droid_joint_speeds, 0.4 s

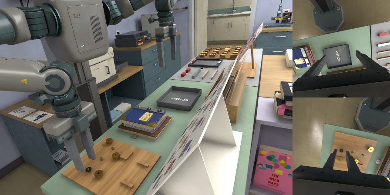R joints 83 72 -102 117 79 -74 42, 479 -426 53, 0 0 -100, -9 100 0, 38. L joints 115 37 -119 130 -83 68 -94, 459 165 191, 0 1 -100, 0 100 1, 121. Torso joints 784. Camera 891 -651 431, -53 73 -42, 83 54 -11

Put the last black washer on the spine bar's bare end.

[-0.01, 0.00, 0.00, 0.00, 0.00, 0.00, 0.00, 0.70, 0.00, 0.00, 0.00, 0.00, 0.00, 0.00, 0.00, 0.05, 0.000]
